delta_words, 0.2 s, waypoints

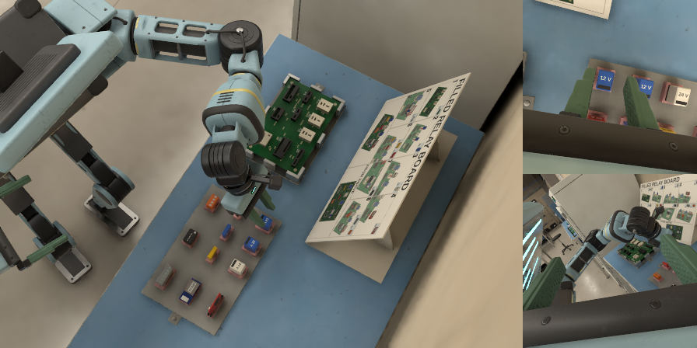R -375 1190 438, 81 7 58, 54 30 -79, 110. L 11 1496 545, 39 90 -22, -49 0 -87, 34. Base. Camera 1591, 0 92 39, 100 0 0

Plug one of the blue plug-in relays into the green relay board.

R right 0 L right 1 down 20 away 1 tipaway 0 close 1 B500500500
